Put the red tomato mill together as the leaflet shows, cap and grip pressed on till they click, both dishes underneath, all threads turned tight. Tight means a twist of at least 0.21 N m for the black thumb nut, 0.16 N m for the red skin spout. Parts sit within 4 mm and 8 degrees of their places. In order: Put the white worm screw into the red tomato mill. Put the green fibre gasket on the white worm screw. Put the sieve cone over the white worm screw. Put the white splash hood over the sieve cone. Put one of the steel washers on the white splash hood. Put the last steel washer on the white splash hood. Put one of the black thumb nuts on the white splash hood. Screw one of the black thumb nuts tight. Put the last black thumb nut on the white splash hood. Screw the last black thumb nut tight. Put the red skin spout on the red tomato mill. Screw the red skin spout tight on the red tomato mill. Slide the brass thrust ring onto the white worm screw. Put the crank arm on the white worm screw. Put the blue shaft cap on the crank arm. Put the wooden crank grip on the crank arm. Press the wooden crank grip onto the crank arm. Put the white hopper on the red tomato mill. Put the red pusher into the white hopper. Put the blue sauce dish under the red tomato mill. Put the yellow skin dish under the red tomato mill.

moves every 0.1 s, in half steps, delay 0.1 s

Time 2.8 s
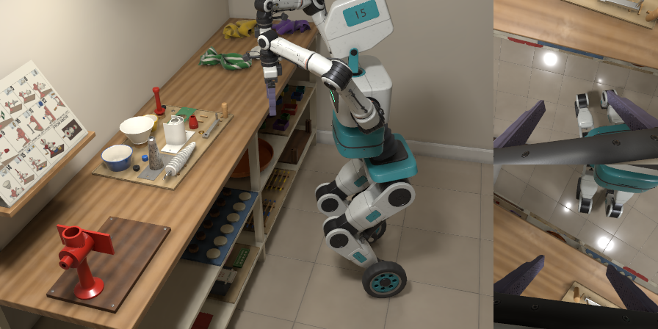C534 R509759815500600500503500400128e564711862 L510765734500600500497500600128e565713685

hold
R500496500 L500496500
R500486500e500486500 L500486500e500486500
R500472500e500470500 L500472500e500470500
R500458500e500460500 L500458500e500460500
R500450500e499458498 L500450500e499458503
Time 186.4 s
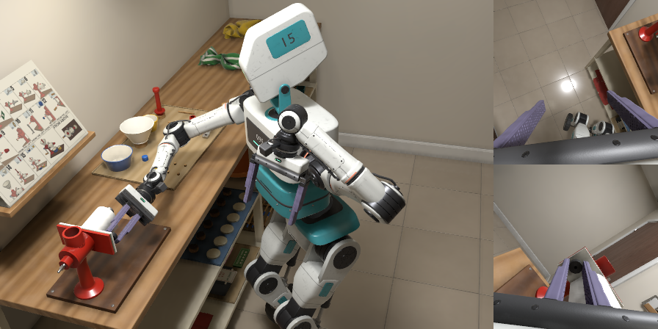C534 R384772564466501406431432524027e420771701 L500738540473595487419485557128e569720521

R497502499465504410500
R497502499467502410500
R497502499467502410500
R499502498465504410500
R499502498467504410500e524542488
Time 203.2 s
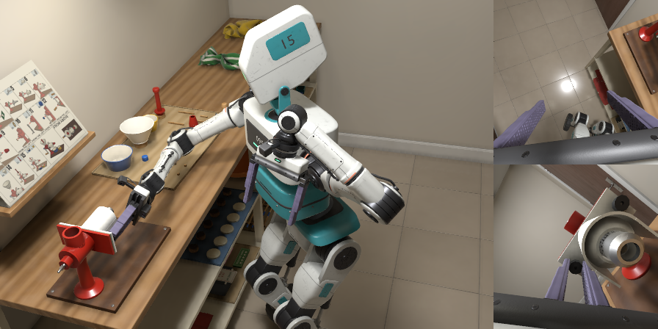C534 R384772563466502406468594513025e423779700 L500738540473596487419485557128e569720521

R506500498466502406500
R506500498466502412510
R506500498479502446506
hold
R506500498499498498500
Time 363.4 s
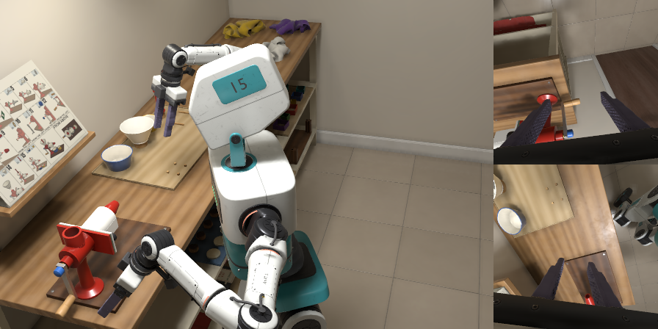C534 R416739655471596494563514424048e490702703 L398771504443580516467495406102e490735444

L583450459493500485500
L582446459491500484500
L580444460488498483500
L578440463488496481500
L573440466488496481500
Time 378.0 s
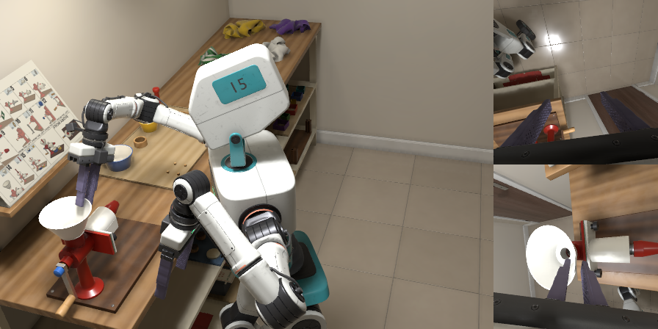C534 R370740566473588461550547573022e405716657 L440739484470595495468485406102e503721447

R522452556502500499500
R519480580504502501500
R515508600508504504500
R510524610513506507500
R510530610515506508500e534518575
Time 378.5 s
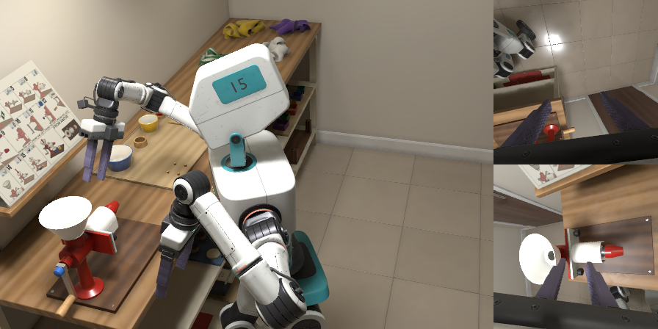C534 R375734587470589465550546573042e410714669 L440739484470595495468485406102e503721447

R509532608518508509500e540516573
R508532611518508509500 L500500500
R506532611518508509500
R505532610518508509500
R507530609518508509500
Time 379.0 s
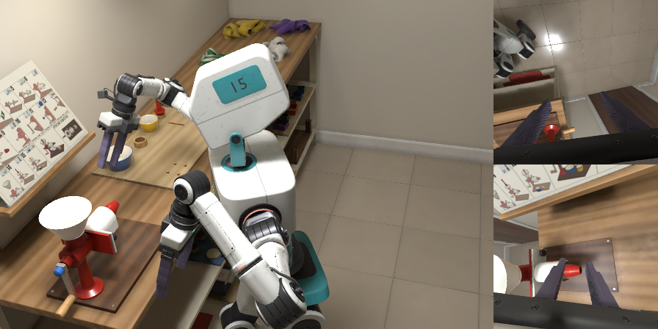C534 R377743617459589481552540576042e421721690 L440739484470595495468485406102e503721447

R510530610519510508500
R510530610519510508500
R507528609518508509500
R508528611518508509500
R510528610519510508500
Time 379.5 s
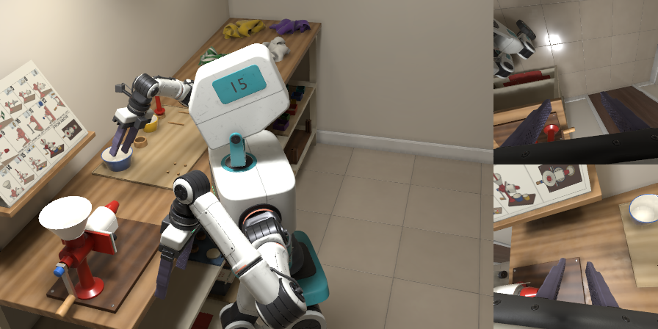C534 R379751647450586499554532578042e437731705 L440739484470595495468485406102e503721447

R510524610519510508500
R510524610518508511500
R510524612518510511500
R512522611518510509500
R512522610519510508500e587538510
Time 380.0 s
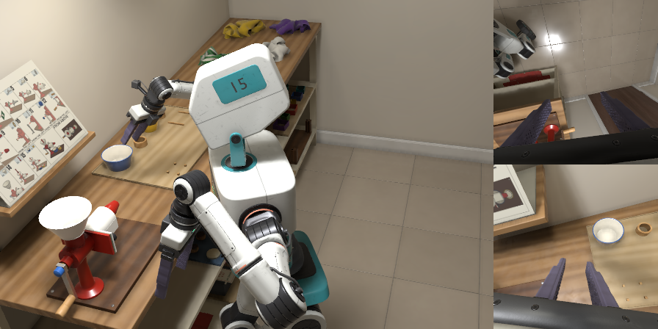C534 R382758678442580518558524577042e459742715 L440739484470595495468485406102e503721447

R512522611519510508500e583542505
R512520611518510511500
R514520611518510511500
R516520610520510510500
R514518611520510510500e572526483
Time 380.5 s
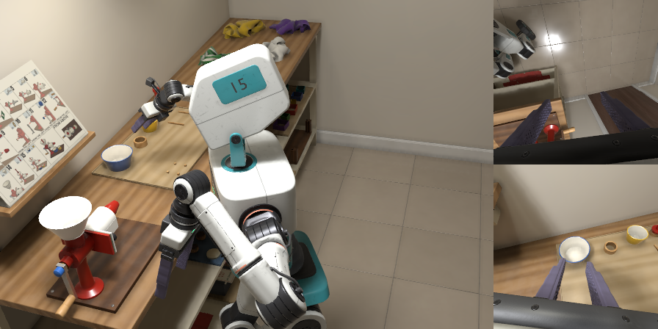C534 R385764709438569537563517576042e484751716 L440739484470595495468485406102e503721447

R514518611520510510500e565526481
R516518610518510511500e558520479
R518518610518510509500e550518480
R516516610520510510500e546512481
R516518610520510510500e536514482
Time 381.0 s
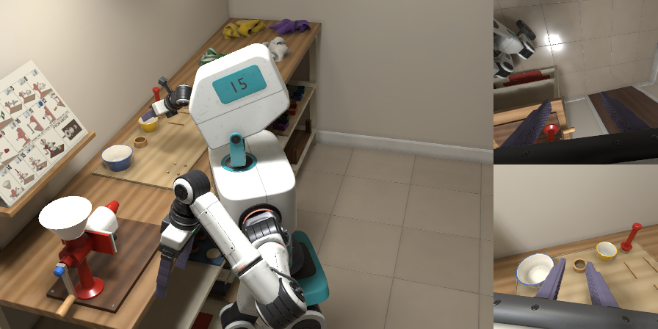C534 R389769739436555553569510572042e501757711 L440738484470595495468485406102e503721447

R518518610518510511500e529514485
R516516610518510511500e517516488
R516516610519512508500e504522492
R516518610520512510500e498524494
R516520608518510511500e492526496
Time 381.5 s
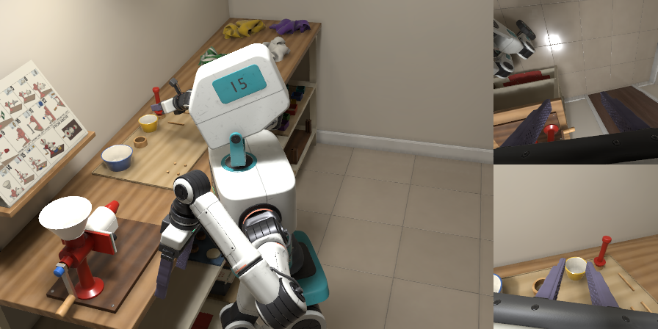C534 R394774770438539568575503566042e508761708 L440738484470595495468485406102e503721447

R514520609515508508500e482524502
R507520607513508507500
R494522600508506506500
R482522590
R474518569e445494519
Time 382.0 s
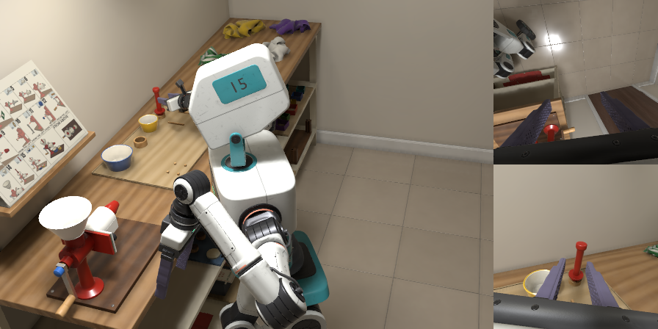C534 R395781799441527576579500561042e502765709 L440739484470595495468485406102e503721447

R473512546501500502500e452498515
R480504523e471496509
hold
hold
hold
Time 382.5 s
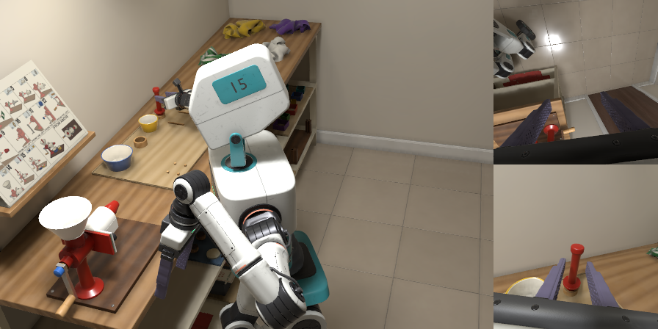C534 R391784807441526576579500562042e492764712 L440739484470595495468485406102e503721447

hold
hold
R497498499
R497498499
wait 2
R492502513502502499500
R483508526
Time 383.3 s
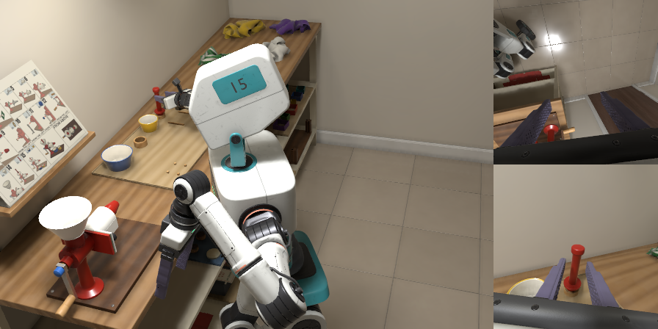C534 R391783807441526576579501561042e492764712 L440739484470595495468485406102e503721447

R475514533
R473514534
R476510531
R481508527
R490504516
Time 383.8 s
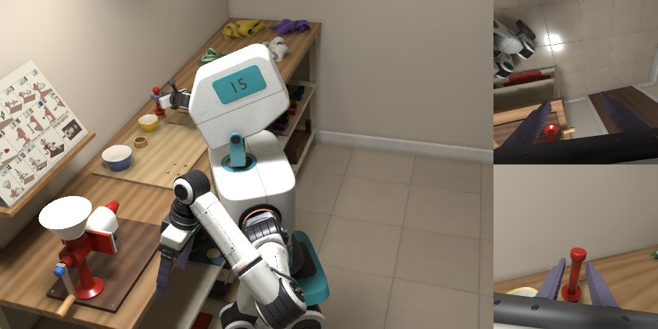C534 R384786815441526577579500561042e481761715 L440739484470595495468485406102e503721447

hold
hold
R500500500500500500460
R500502500500500500460
R500500500500500500460
R500500500
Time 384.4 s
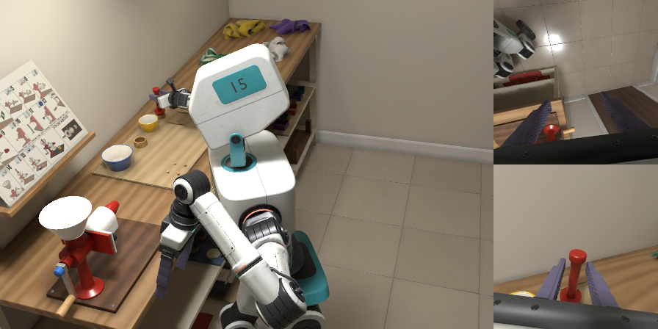C534 R383787817441526577579500561042e478759715 L440739484470595495468485406102e503721447

R500500500500500500479
hold
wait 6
R500478500
R499452498
R494434481e517484501
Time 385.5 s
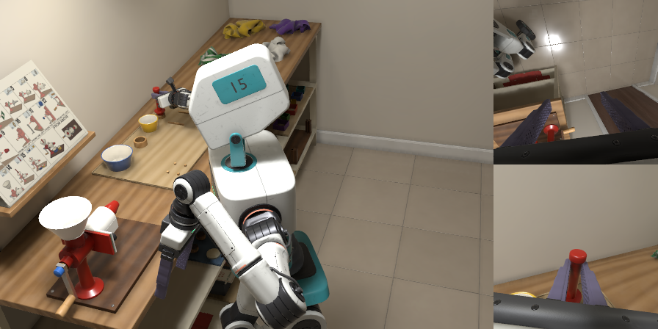C534 R383785818441526577579500561021e478758716 L440739484470595495468485406102e503721447

R487428460e523496499
R481436435500498500500e529504497
R477450413501496497500e530512495
R475460403501494497500e527514493
R474464397499490498500e523508495
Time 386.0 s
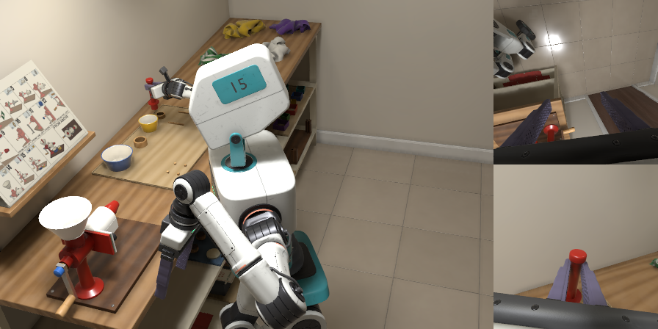C534 R379768803441527576579499562021e485757715 L440739484470595495468485406102e503721447

R475468395499486496500e524498497
R477470394499482496500e522496497
R477470394497482497500e516500497
R477470394496480495500e506500498
R478470392498480494500e508496499
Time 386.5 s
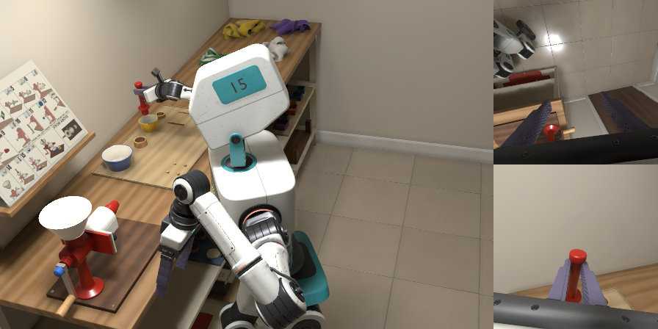C534 R373759775432529567570497572021e491757714 L440739484470595495468485406102e502721447

R480470391499480496500e506496500
R480470391499478496500e498498501
R482468390497476497500e496496501
R482468390497476499500e492494502
R484468390497476499500e489494504
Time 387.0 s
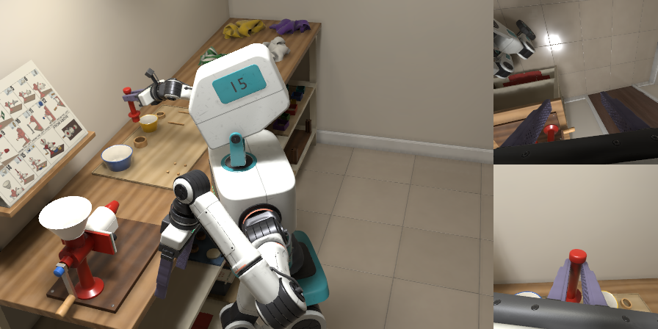C534 R368751745422533552554495584021e491756714 L440739484470595495468485406102e503721447

R484468390497474497500e483494505
R486468389497472497500e478492505
R488468389497472499500e474492504
R488466389498472501500e472490505
R488466389498472501500e468490506
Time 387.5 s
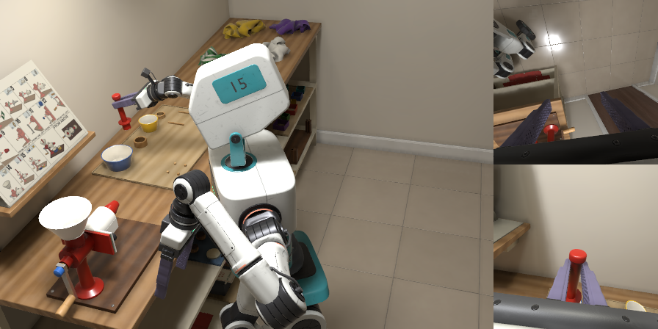C534 R365742714412536531532496595021e486754715 L440738484470595495468485406102e503721447

R490468388496470499500e464488505
R491466387496468499500e461484504
R494466389498468501500e456482501
R494466389496468501500
R493466387496468501500
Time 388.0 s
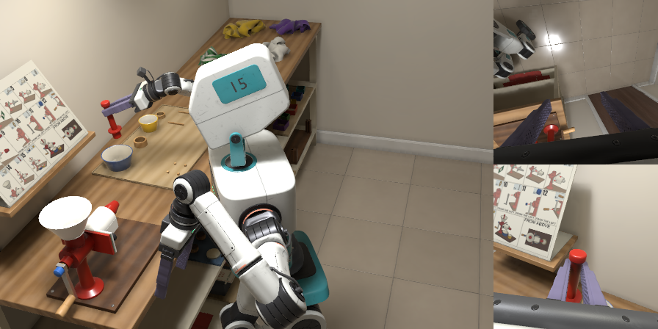C534 R363733684407537505504499600021e476750717 L440739484470595495468485406102e503721447

R493466387497468503500
R495466386497468503500
R498468387496468501500
R498468387497468503500
R496468388497468503500
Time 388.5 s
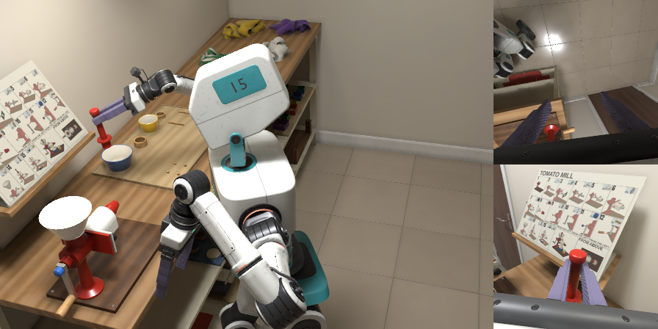C534 R362723652410535476475502597021e462743716 L440739484470595495468485406102e503721447

R498466387495470504500
R500468387495470504500e448466481
R500470387497470505500
R500468389497472505500
R500472389497474505500
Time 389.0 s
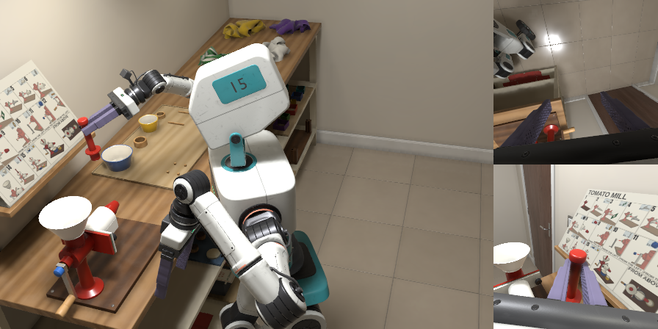C534 R361715621419531450448503585021e446734710 L440739484470595495468485406102e503721447

R498472389497474505500
R500474389497474505500
R500476389499476504500e442466451
R498478389499476504500e445466446
R498480389499478504500e446472442
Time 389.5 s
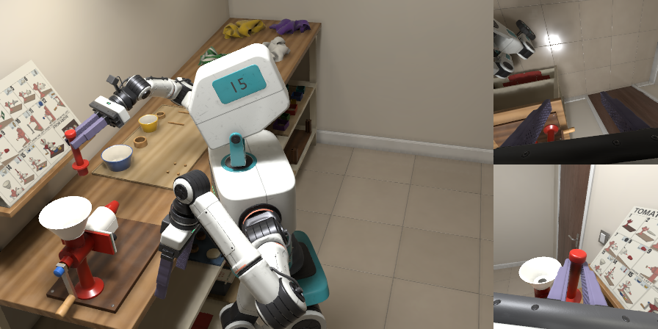C534 R361708590433528431429502570021e429725698 L440739484470595495468485406102e503721447

R496486390499482504500e446476435
R495490390499486504500e448478430
R494500395499490503500e454480429
R494524414e465492444
R495546437499498503500e473508462
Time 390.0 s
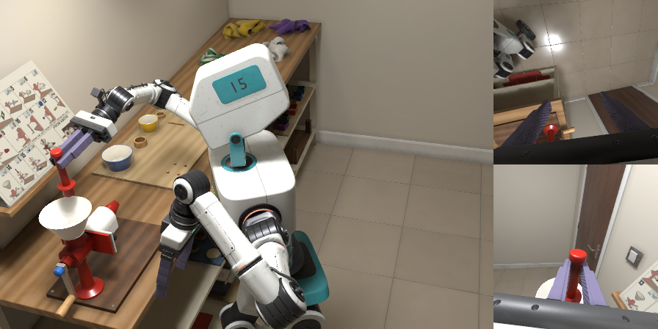C534 R360705560444526421418500558021e414717679 L440739484470595495468485406102e503721447

R496562468e484522488
R499570492e492530507
R501562502e495532512
R501548502e496526508
R500530500e499512504
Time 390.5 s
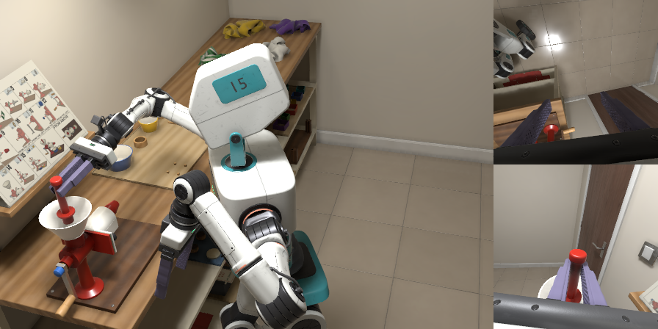C534 R359720551445525421418500557021e410723676 L440739484470595495468485406102e503721447

R500512500
R500504500
hold
hold
hold
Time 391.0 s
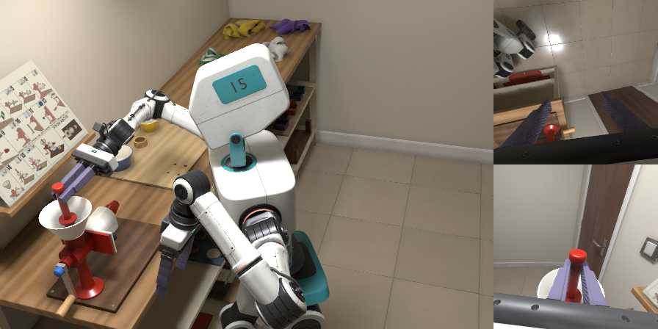C534 R359724551445525421418500557021e410725676 L440739484470595495468485406102e503721447

hold
R497502499499500498500
R497508499
R500512500
R500514500
R500516500
